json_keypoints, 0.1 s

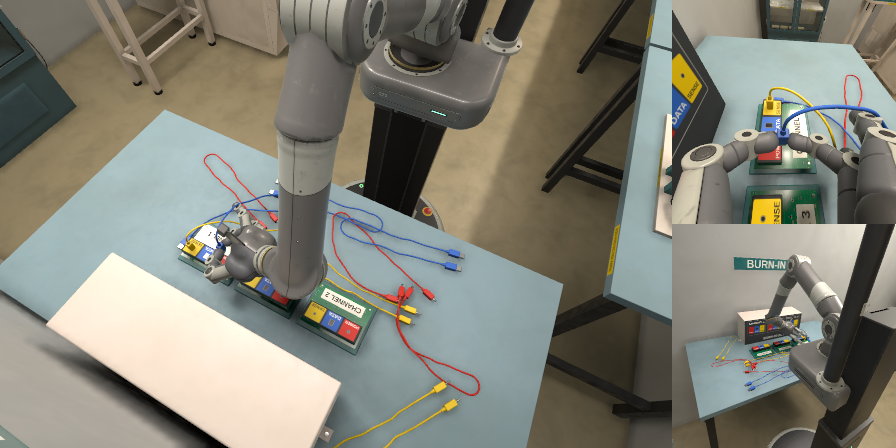R 565 -242 91, -9 -81 -57, -100 9 2, 10, tips 0 -19 158, 30 94 177, 0 14 160, -30 93 177. Base. Camera 778 136 839, -44 -20 -87, -43 90 1
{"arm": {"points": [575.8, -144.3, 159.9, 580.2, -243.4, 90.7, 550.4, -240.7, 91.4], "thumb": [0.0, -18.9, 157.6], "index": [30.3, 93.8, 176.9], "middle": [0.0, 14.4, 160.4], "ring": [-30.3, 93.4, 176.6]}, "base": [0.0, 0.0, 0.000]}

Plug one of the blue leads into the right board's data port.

{"arm": {"points": [576.0, -144.9, 157.4, 575.9, -243.3, 88.0, 556.0, -241.5, 88.4], "thumb": [0.0, -12.9, 154.6], "index": [30.3, 93.8, 176.7], "middle": [0.0, 4.4, 155.4], "ring": [-30.3, 93.9, 176.1]}}
